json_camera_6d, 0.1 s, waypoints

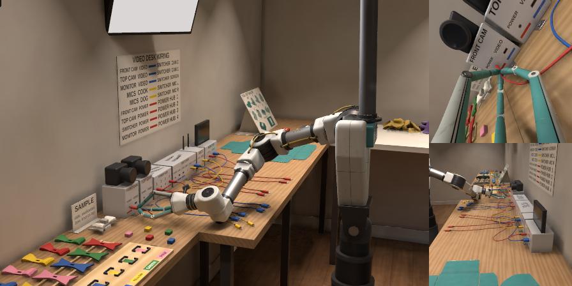R -275 244 1979, -91 16 39, 22 97 14, 1, tips 0 -6 200, 6 4 197, -6 3 197. Base. Camera 717, 0 -98 -22
{"arm": {"position": [-0.275, 0.244, 1.979], "rotation": [0.351, -0.208, 0.913, 0.222, 0.966, 0.135], "gripper": 0.001, "thumb": [0.000, -0.006, 0.200], "index": [0.006, 0.004, 0.197], "middle": [-0.006, 0.003, 0.197]}, "base": [0.000, 0.000, 0.000]}

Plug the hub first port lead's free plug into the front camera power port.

{"arm": {"position": [-0.275, 0.245, 1.978], "rotation": [0.348, -0.208, 0.914, 0.227, 0.965, 0.133], "gripper": 0.027, "thumb": [0.000, 0.021, 0.188], "index": [-0.018, -0.009, 0.185], "middle": [0.018, -0.009, 0.185]}, "base": [0.000, 0.000, 0.000]}
